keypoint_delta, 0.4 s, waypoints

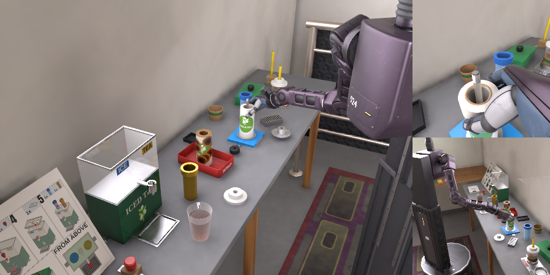R 153 721 1406, -71 70 -1, -3 -1 100, 51, tips 13 9 105, 17 72 106, 3 73 105, -11 72 101, -23 69 92. Base. Camera 845, -1 51 86, 100 2 0

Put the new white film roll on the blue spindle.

R500501500501501479500501520t500486499i500511500m500512500r500511500l500512497 B500500500
